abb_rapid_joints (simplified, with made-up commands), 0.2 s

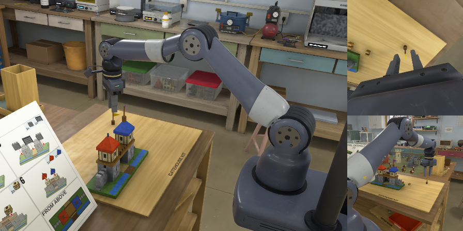R joints 9 63 36 0 81 -56, 693 -96 84, 0 0 -100, 73 -68 0, 31. Torso joints 487. Base. Camera 120 879 622, 29 -85 -45, -93 -35 7
MoveAbsJ [8.7,63.5,35.8,0.1,80.9,-55.9], v10, fine, tool0;
g_MoveTo 31.5;
Set_torso [486.9];
Set_base [0.0,0.0,0.0];

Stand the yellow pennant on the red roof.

MoveAbsJ [8.7,63.7,36.3,0.0,79.8,-55.9], v40, fine, tool0;
Set_base [0.1,-0.1,0.0];
